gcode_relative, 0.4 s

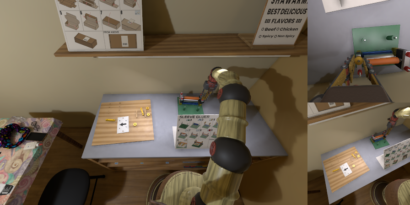R 815 -87 137, 1 0 -100, -11 99 0, 27. Base. Camera 58 206 932, 60 14 -79, 22 -98 0

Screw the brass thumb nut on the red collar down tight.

G91 G1 X-0.8 Y0.4 Z0.7 A0.0 B0.0 C0.0 S42.0
